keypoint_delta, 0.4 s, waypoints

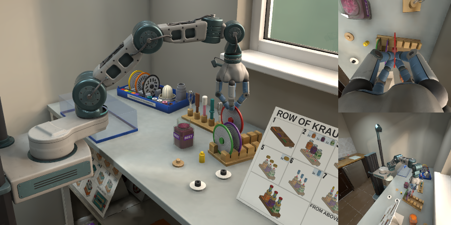R 220 520 1295, 3 100 -2, 98 -3 -19, 6, tips 0 -12 157, 13 0 158, 0 13 157, -13 0 157. Base. Camera 701, 0 39 92, 100 1 0

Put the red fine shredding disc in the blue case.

R384487621542498482529493500t500508496i488500494m500490495r509500495 B500500500
